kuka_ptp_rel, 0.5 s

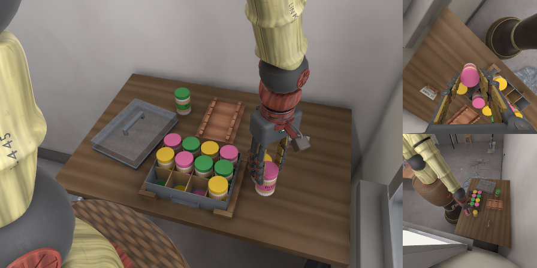R joints 5 14 46 98 0 21 -71, 497 -39 144, 1 0 -100, -91 41 -1, 47. Torso joints 350. Base. Camera 46 -237 766, 52 45 -72, 63 -78 -4

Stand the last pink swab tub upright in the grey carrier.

PTP_REL {A1 -10.12, A2 -8.29, A3 0.45, A4 8.37, A5 -0.24, A6 -0.45, A7 10.34}
GRIP(44.3)
